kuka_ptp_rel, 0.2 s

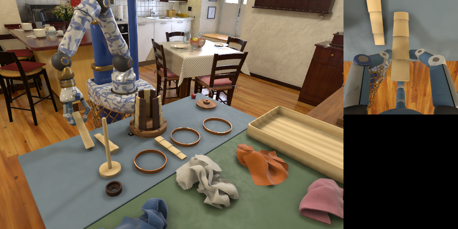R joints 66 19 0 117 23 39 36, 290 -359 96, 27 0 -96, -47 -87 -13, 55, tips 0 -25 147, 20 12 147, -50 29 147. Torso joints 482. Base. Camera 1162 -596 598, -65 58 -49, 65 76 4

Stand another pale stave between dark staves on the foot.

PTP_REL {A1 -3.72, A2 0.12, A3 -0.69, A4 -3.21, A5 -5.13, A6 2.85, A7 7.63}
GRIP(39.4)
